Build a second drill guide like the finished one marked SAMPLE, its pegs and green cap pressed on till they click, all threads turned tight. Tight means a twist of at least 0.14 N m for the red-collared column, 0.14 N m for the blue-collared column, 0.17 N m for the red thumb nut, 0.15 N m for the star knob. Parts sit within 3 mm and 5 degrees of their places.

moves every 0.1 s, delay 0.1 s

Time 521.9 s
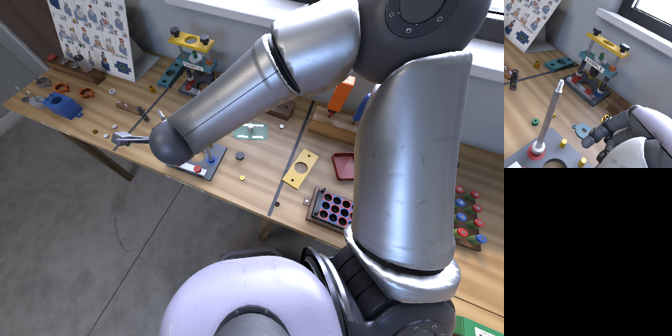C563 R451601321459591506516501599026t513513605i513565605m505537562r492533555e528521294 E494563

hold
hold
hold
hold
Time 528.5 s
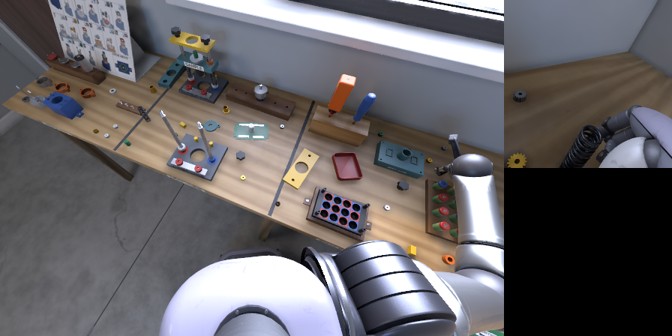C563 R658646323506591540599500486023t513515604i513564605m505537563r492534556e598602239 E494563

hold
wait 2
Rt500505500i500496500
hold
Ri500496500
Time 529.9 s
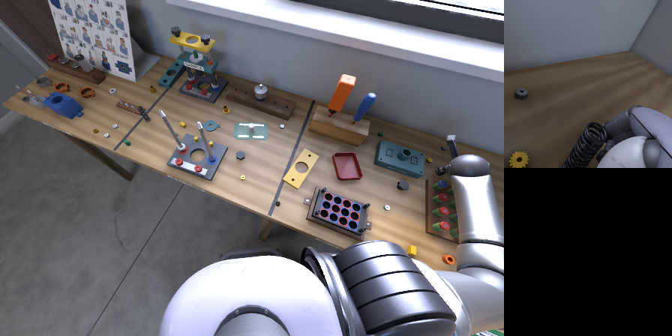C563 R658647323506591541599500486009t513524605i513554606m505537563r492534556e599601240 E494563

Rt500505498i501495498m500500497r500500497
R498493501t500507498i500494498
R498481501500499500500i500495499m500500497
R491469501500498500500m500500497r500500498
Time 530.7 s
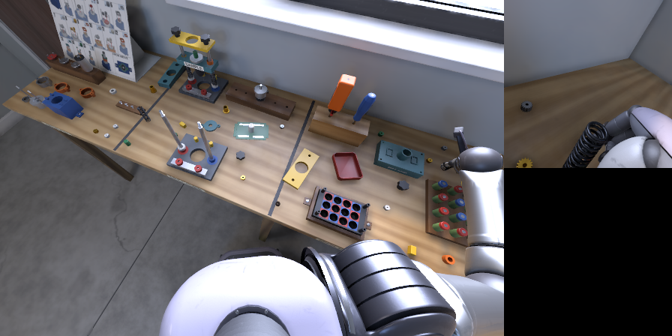C563 R653637324504591541599500490007t513525604i513553605m506537557r492534551e600599237 E494563

R428473505499488500500e495506486
R424478506500487500500e496504489
R422482506500486500500e497503493
R422484507500485500500e499501497
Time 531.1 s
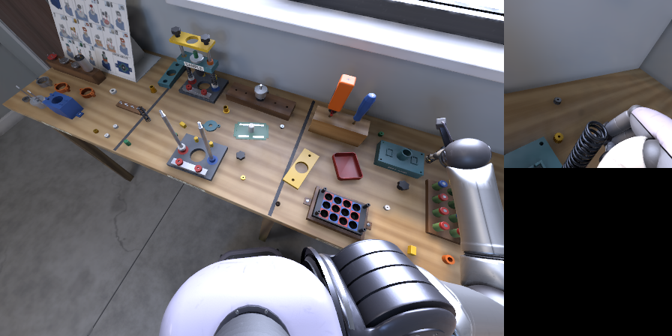C563 R633627326500591541600500502007t513525604i513553605m506537556r492535550e598600233 E494563

R421485507499484501500e501499501
R421485507499484501500e503496507
R421485507500485501500e506492513
R421485507500486500500e509488520
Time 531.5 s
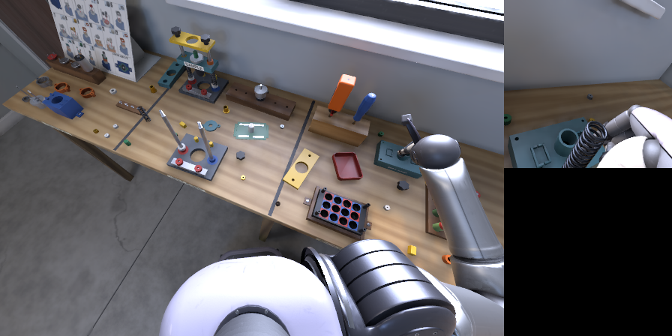C563 R608622328493591540598500518007t513525604i513553605m506537556r492535550e598600232 E494563

R421485507500487500500e511482528
R423485507500488500500e513472537
R427486506500490501500e516453543
R443490504
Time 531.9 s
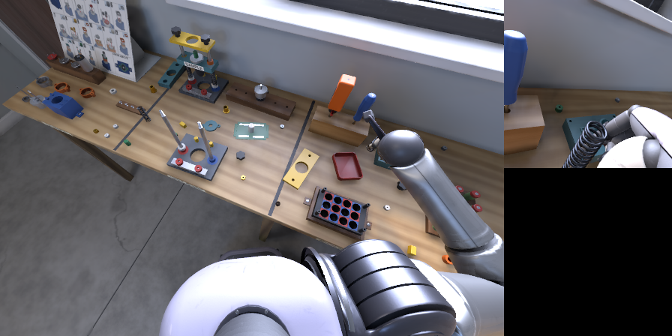C563 R583618330487591539595499532007t513525604i513553605m506537556r492535550e602595241 E494563

R465494502499496500500
R483497500
hold
hold
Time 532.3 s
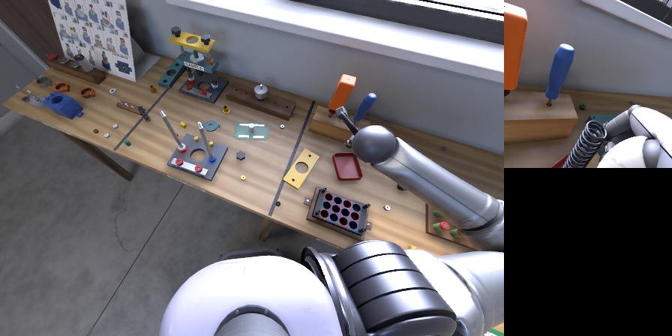C563 R569615331485591538593499538007t513525604i513553605m506537556r492535550e605582251 E494563

R499500500500500501500
hold
hold
R499499500
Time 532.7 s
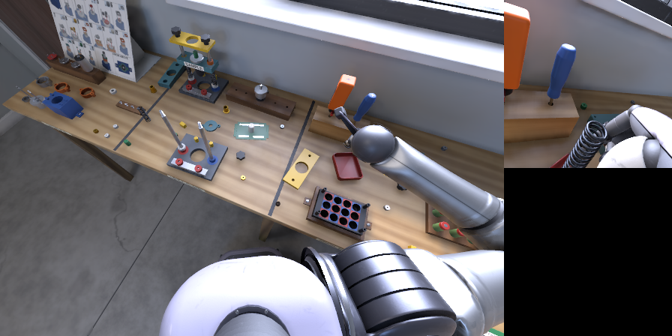C563 R568615331484591538593500538007t513525604i513553605m506537556r492535550e605582251 E494563

B501504500
B504514500
B508529500
R494499501500500499500 B511542501
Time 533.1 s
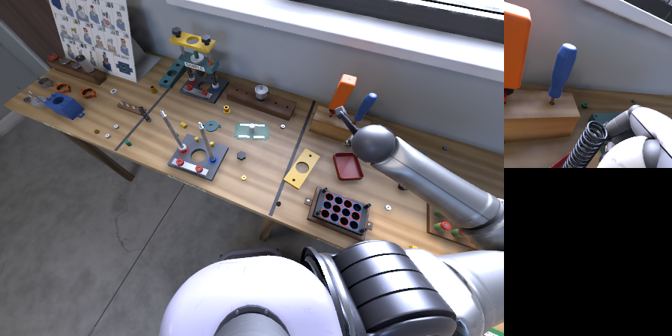C563 R568615331484591538593501538007t513525604i513553605m506537556r492535550e603582251 E494563

B513551501
B514555501
B514555500
B513550500
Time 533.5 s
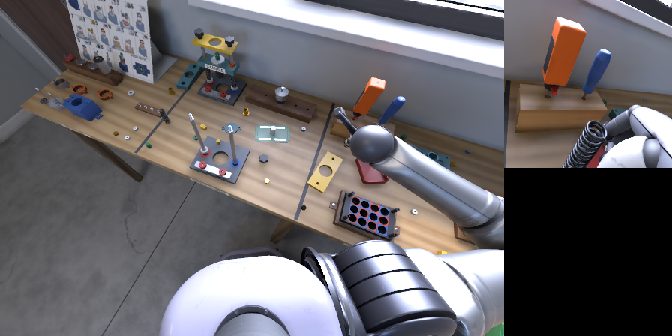C563 R568615331485591538593500538007t513525604i513553605m506537556r492535550e606581251 E494563

B511540501
Rt499505499i501494498r499501499 B507526501
B503511500
R504500499
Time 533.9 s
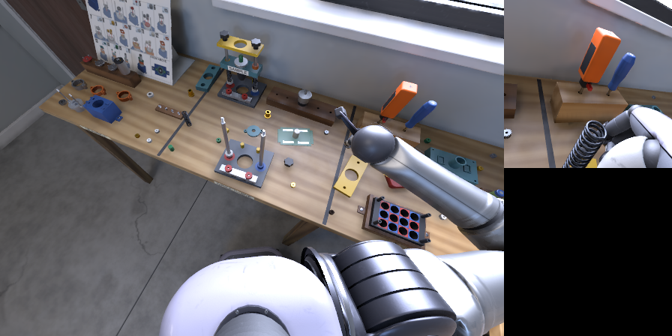C563 R569615331485591538593500538007t513525604i513553605m506537556r492535550e607582250 E494563

hold
hold
hold
hold
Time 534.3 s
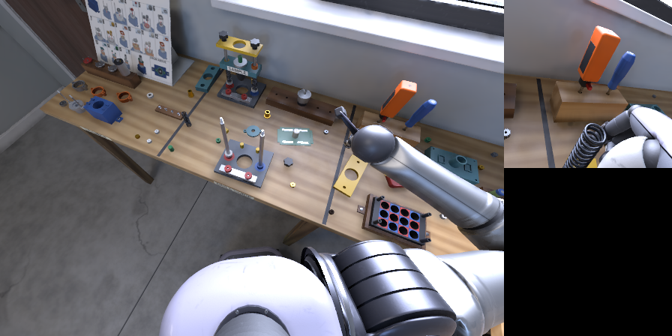C563 R568615331484591538593500538008t512524604i513553605m506537556r491536549e604582251 E494563

hold
hold
R488495501
R473489502
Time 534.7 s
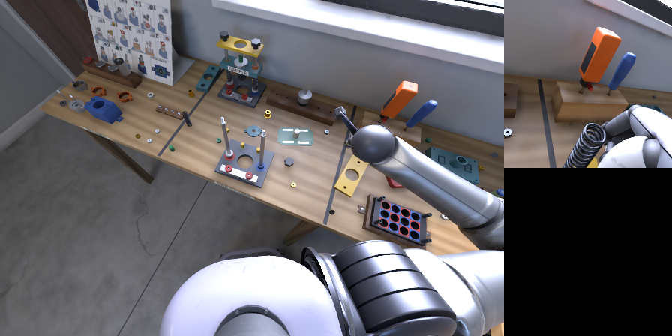C563 R568615331485591538593500538008t512524604i513553605m506537556r491536549e605582251 E494563

R455482504500499500500t502506499i501496499e492418549
R443477505500498500500e476405560
R433475506500497500500e460407564
R427474506499495500500e448418561
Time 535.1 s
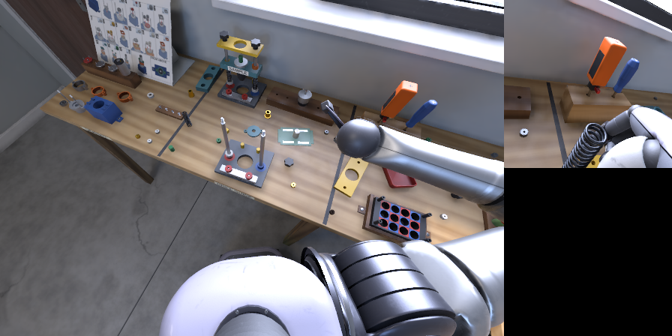C563 R558611332484591538592500538007t513525604i513553605m506537556r491536549e603561263 E494563

R425473506499493500500e443434553
R425472505500492500500
R426472505500489500500
R427472505500487501500
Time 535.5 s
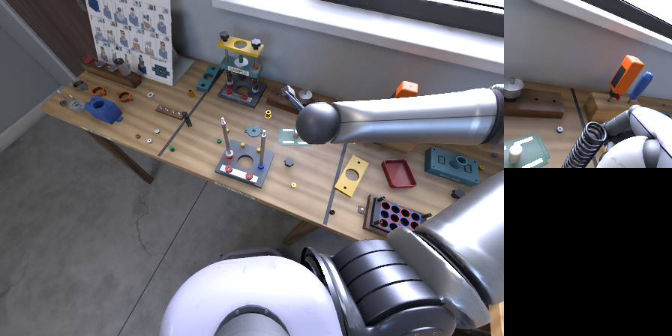C563 R536602334483591537590500544007t514525604i513553605m506537556r491536549e587537281 E494563

R428473505500485501500
R429473505500483501500
R430474505500482500500
R431475505500481500500
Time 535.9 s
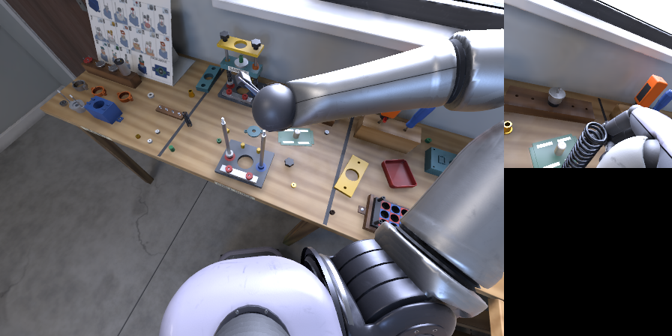C563 R513594336477591534582500557007t514525604i513553605m506537556r491536549e571528289 E494563

R432478505500481500500
R436482505500482500500e463496512
R445490504500485501500
R457499503500489501500
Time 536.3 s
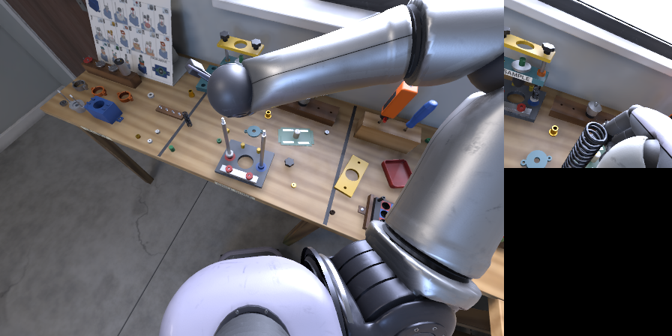C563 R491587338471592528569500572007t514525604i513553605m506537556r491536549e557524293 E494563

R472510502
R485518501500496500500
R493516500
hold
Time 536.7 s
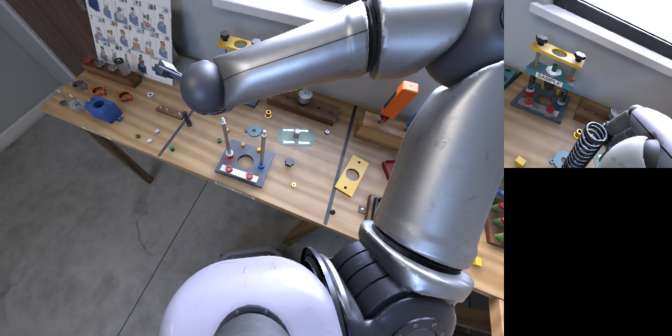C563 R480588339468591525562500578007t514525604i513553605m506537556r491536549e550525296 E494563

R499504499
hold
hold
hold
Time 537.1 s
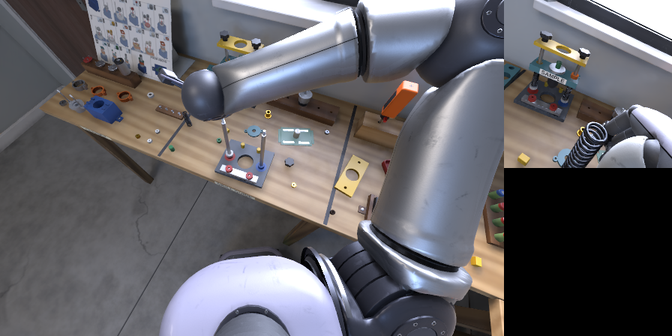C563 R480591339468591525561500579007t514525604i513553605m506537556r491536549e549525297 E494563

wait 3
R500500499
hold
hold
R500499499
hold
hold
R499500499501500500500
R498502499502500499500
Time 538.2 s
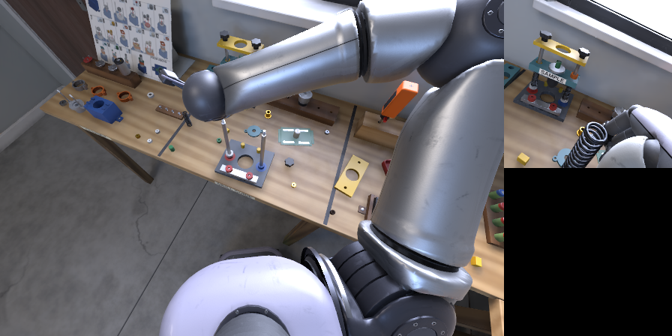C563 R480591339468591525561500579007t514525604i513553605m506537556r491536549e549525297 E494563

R498504499
R498505499502500499500
R499508499
R499511499501500499500
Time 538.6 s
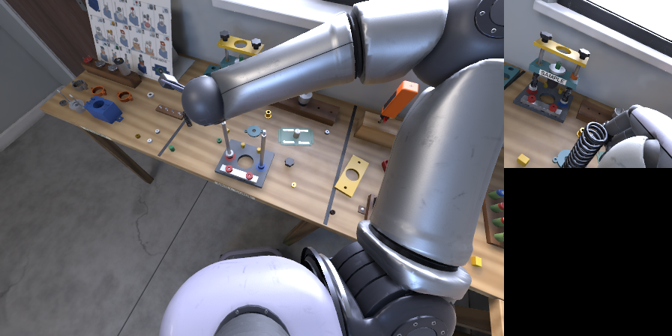C563 R480592339469591527561498579007t514525604i513553605m506537556r491536549e548525298 E494563

R499516499
R499520499
R499527499
R500534499
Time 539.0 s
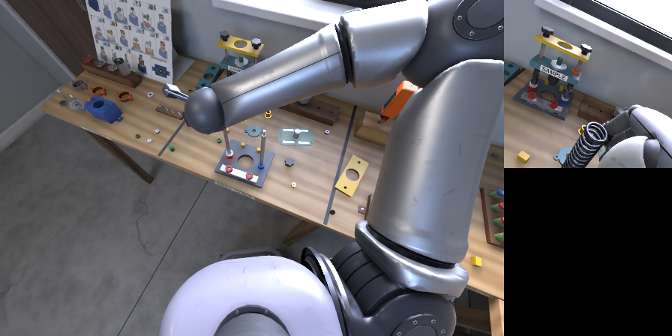C563 R480597339469591527561497579007t514525604i513553605m506537556r491536549e546527299 E494563

R500544500
R500551500t499506498i500495499
R500557500
R500558500
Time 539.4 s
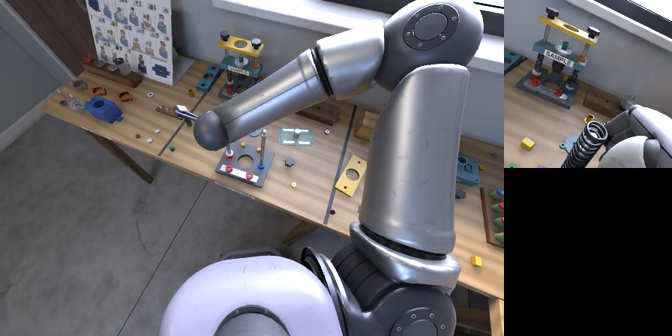C563 R480611339469591527561497579008t514525604i513553605m506537556r491536549e543532303 E494563

R500558499e483535518
R500555499
R500547499
R500536500
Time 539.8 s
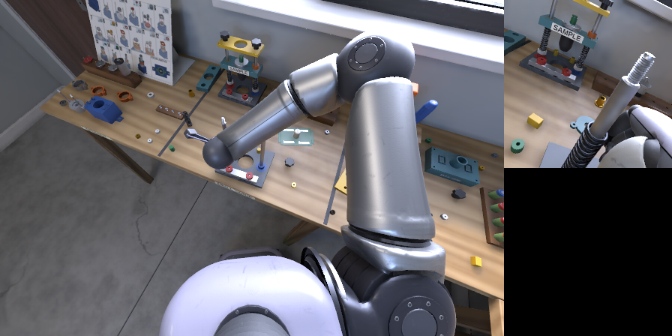C563 R480630339469591527561497579008t513525604i513553605m506537556r491536549e537542309 E494563

R500522499
hold
hold
hold
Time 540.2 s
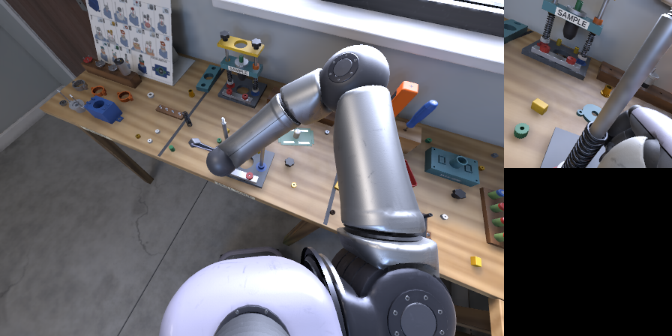C563 R480637339469591527561497579008t513524604i513553605m506537556r491536549e534549311 E494563

hold
Rt500504499i501497499
Rt500501500i500499500
Rt500499500i500501500
Rt500498500i500502500
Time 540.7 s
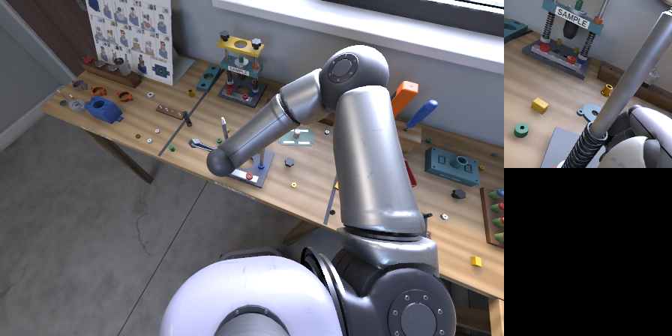C563 R480637338469591527561497579009t513524604i513553605m506537556r491536549e534549311 E494563

Rt500497500i500503500
Rt500496500i500505500
Rt500493500i500509500m500500502r500499503
Rm500500505r500499504
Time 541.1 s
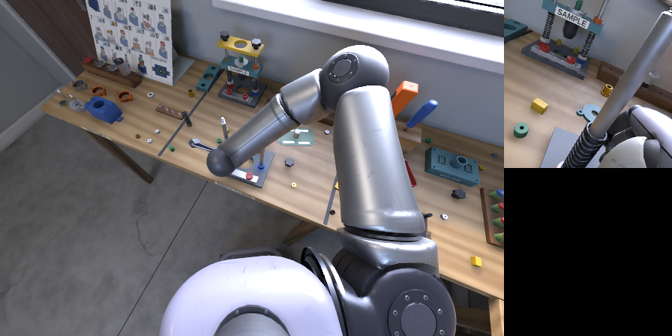C563 R480637338469591527561497579014t513520604i513557605m506537556r491536549e534549311 E494563

Rr500499504
Rm500500504r501499503
R500499498
R503492489r500500502
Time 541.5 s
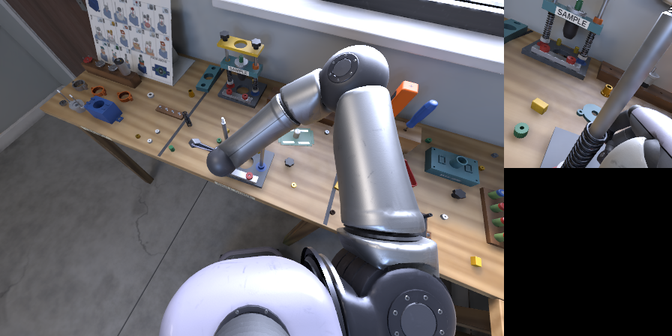C563 R480637338469591527561497579022t513515604i513563605m506537561r492534554e534549311 E494563

R507484476r500500501
R513472461500501500500
R518463449500502500500
R521455448500504500500
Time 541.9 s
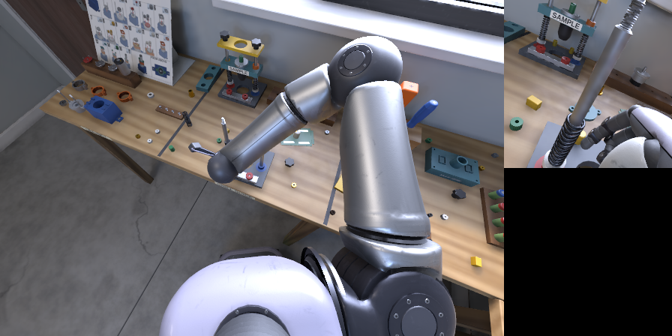C563 R482632331469591527562497579022t513515604i513564605m506537562r492534555e535545310 E494563

R521451453500505500500
R518451469500505500500
R515452487499505500500e530474481
R511455509499505500500e533480482
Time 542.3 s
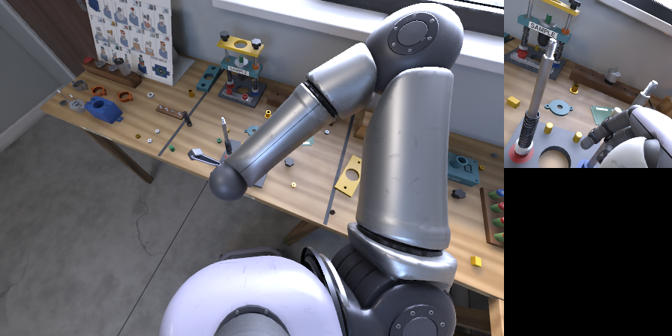C563 R489617318470591529565498576022t513515604i513564605m506537562r492534555e541534305 E494563

R509456528499506500500e533485484
R508456546500507500500e530489485
R510455557500508500500e527493487
R518454560500509500500
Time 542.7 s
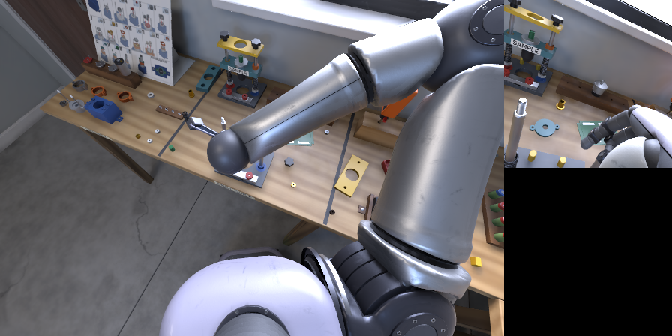C563 R492603327472591530570498571022t513515604i513564605m506537562r492534555e551529299 E494563

R528453557500510500500
R540453549500510500500
R547455540500510500500
R548464530500509500500
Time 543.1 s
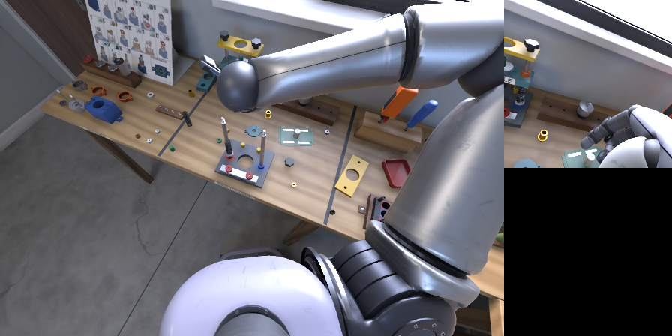C563 R501588344475591532578499563022t513515604i513564605m506537562r492534555e561527295 E494563

R545475523500508500500
R538493522500507500500
R530510525500506500500
R522531530500507500500
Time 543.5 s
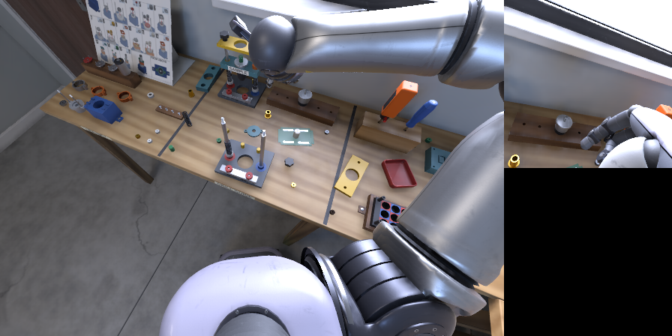C563 R515581353478591534583499556022t513515604i513564605m506537562r492534555e570528290 E494563

R514548535500508500500
R507561537500509500500
R501569537501509500500e476532534
R496573535501508500500
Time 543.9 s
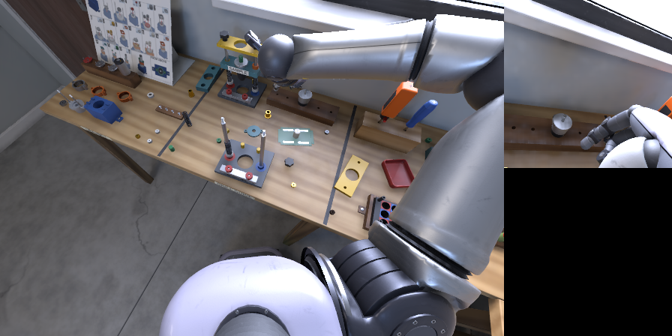C563 R520596364481592535587500549022t513515604i513564605m506537562r492534555e568533295 E494563

R493574534501508500500
R491574532500507500500
R489572530500506501500
R489563525501505501500
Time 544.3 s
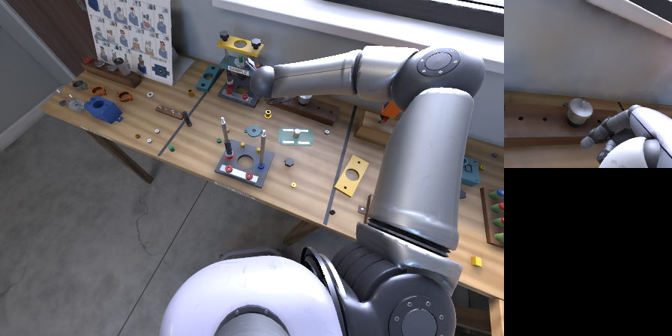C563 R519619375484592537591500541022t513515604i513564605m506537562r492534555e558545306 E494563

R491551520
R493533512501502500500
hold
hold
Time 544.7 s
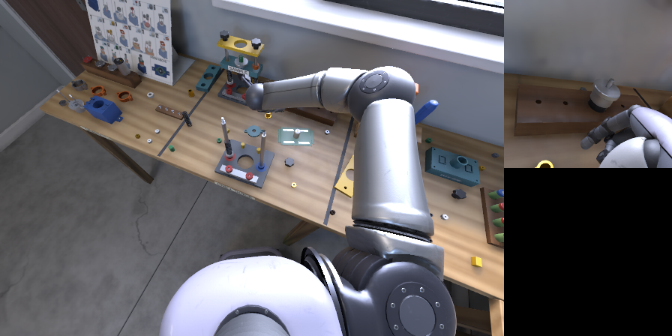C563 R516635382485591538593500537022t513515604i513564605m506537562r492534555e549557312 E494563

hold
hold
hold
R499507503t500503500i500497500
R497515507t500506499i500495499m500500498r500500498
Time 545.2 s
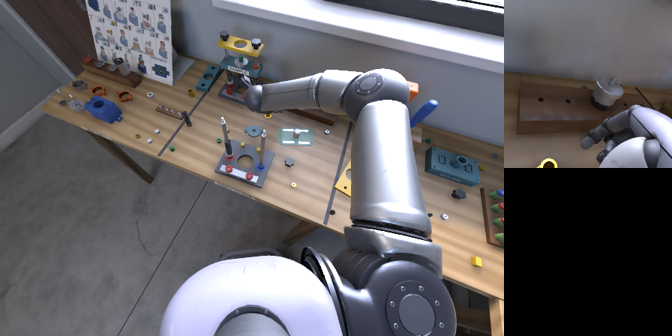C563 R516636382485591538593500537022t513515604i513564605m506537562r492534555e548558312 E494563

R496523510t500503500i500498500m499500500r499500500
R495526512t500499500i500501500m500500501r500500501
R495525510r500500501
R496520508m500500501
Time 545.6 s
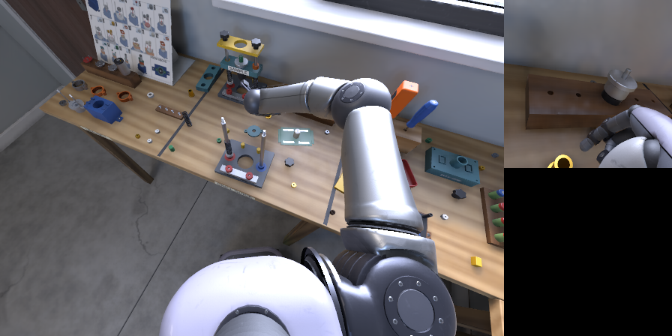C563 R515643385485591538593500537018t513518604i513561605m505537562r491534555e545563313 E494563

R497512504
hold
hold
hold
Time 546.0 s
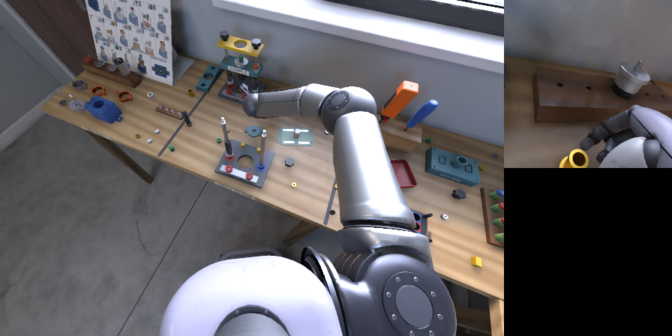C563 R514648387485591538593500537020t513517604i513562605m505537562r492534555e541568314 E494563

R500499499
hold
Rt500504500i500497500
Rt500505500i500496500
hold
Rt500504500i500496500
Rt500503500i500496500
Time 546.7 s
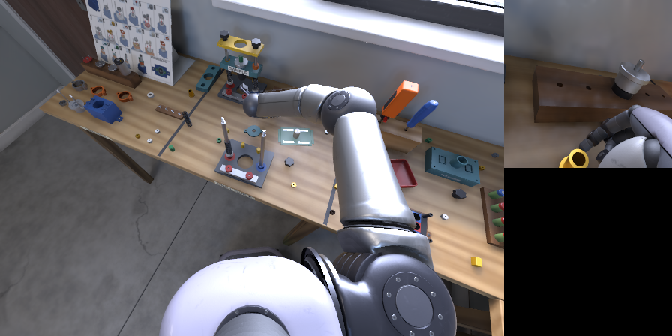C563 R515648387485591538593500537014t513521604i513559605m505537562r492534555e541568314 E494563

Rt500503500
Rt500504500i500496500
Ri500496500
Rt500504500i500496500
Rt500501500i500499500
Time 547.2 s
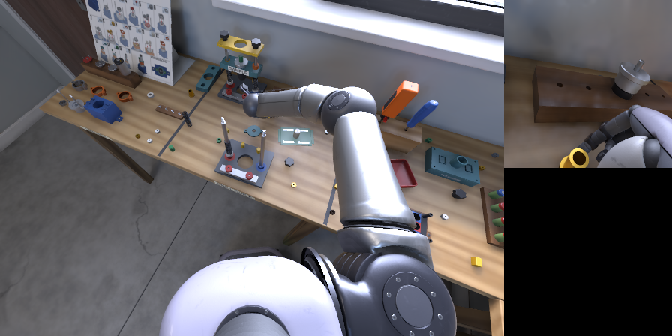C563 R515648387485591538593500537008t513525605i513554606m505537562r492534555e541568314 E494563

Rt500505498i500495498m500500498r500500499
Rt500506498i500494498m500500497r500500497
R499497499t500508498i501492498
R498486498500499500500m500500497
R497473495500498500500r500500498
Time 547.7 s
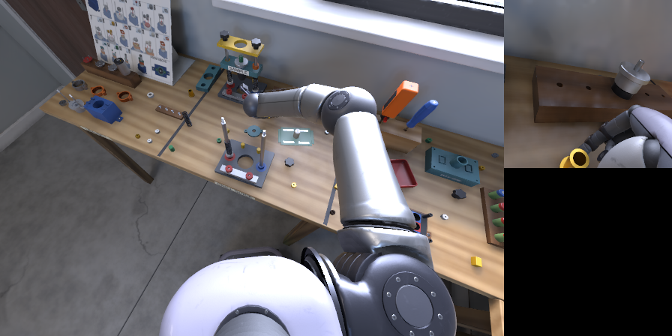C563 R515648387485591538593500537007t513526604i513553605m505537560r492534553e541568314 E494563

R491458486500496500500m500500497r500500498
R483448476500493500500r500500498
R475442466500490500500e519458491
R470440458500487500500m500500498r500501498e519457488
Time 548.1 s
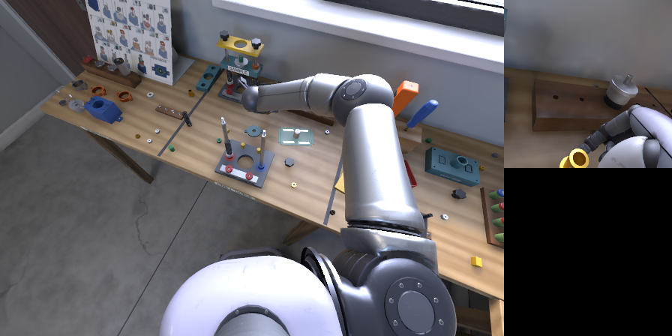C563 R512637384483591537591500541006t513526604i513553605m505537557r492534551e545560313 E494563

R468441454500485500500
R467442452500484500500
R466443451500483500500
R465443450500482499500
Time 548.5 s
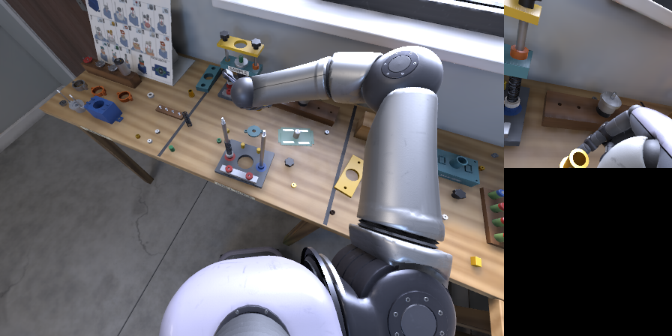C563 R503619371478591535584500554006t513526604i513553605m505537555r492535549e551546309 E494563

R465444450500482499500
R465445450500483500500
R465447451499485500500
R466452452499487500500
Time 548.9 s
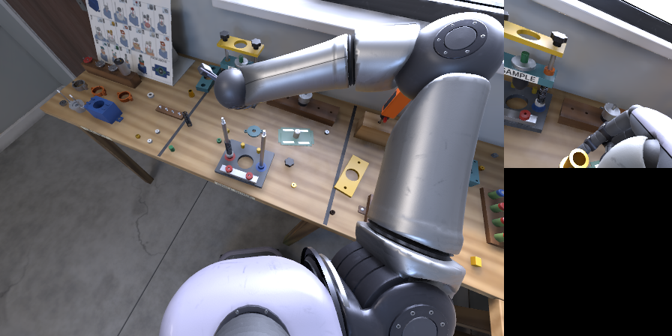C563 R492601355472591530572500569006t513526604i513553605m505537555r492535549e553535303 E494563

R470463458499490499500
R475477465500493499500
R483497477500496500500
R490511487500497500500
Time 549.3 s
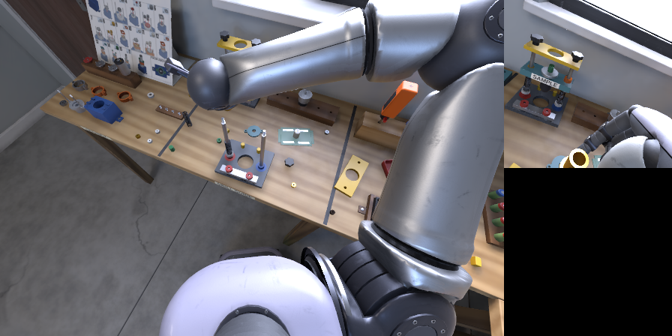C563 R482588342469591526563500577006t513526604i513553605m505537555r492535549e551527298 E494563

R495514494
R498510498
R499504499
hold
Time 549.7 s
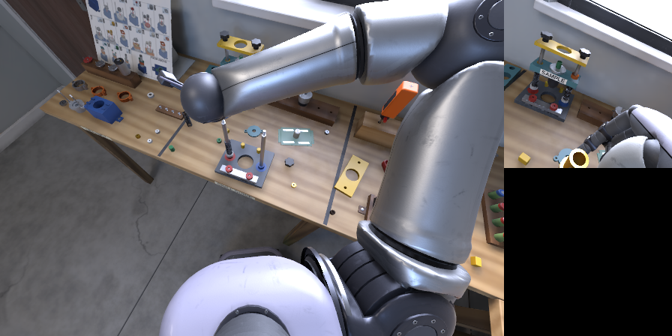C563 R479591338468591525561500579006t513526604i513553605m505537555r492535549e549527298 E494563

hold
hold
R500502500
R500505500500500501500
R500507500
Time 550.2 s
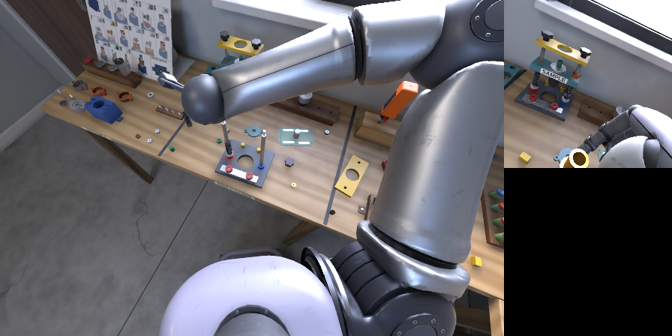C563 R479592338468591525561500579006t513526604i513553605m505537555r492535549e549527299 E494563

R499509500
R499511500
R499515500
R499518499
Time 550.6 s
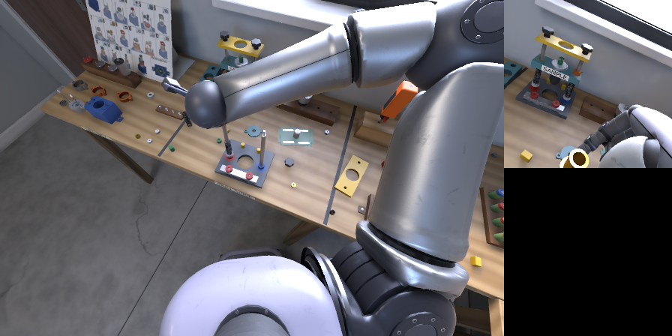C563 R479595339467591525561500579006t513526604i513553605m505537555r492535549e549528300 E494563

R499522499e496512509
R500529499
R500538499
R500545500
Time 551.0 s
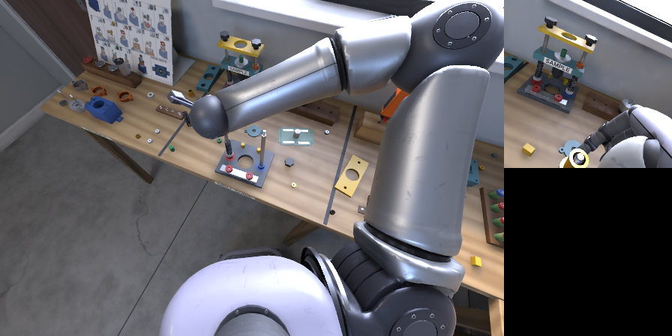C563 R479603339467591525561501579006t513526604i513553605m505537555r492535549e547532302 E494563

R500548500
R499542500
R500533499
R500521499
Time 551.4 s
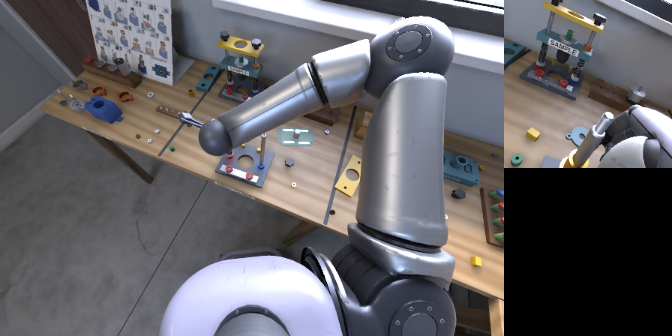C563 R479617339467591525561500579007t513525604i513552605m505537555r492535549e544538306 E494563

hold
hold
hold
hold
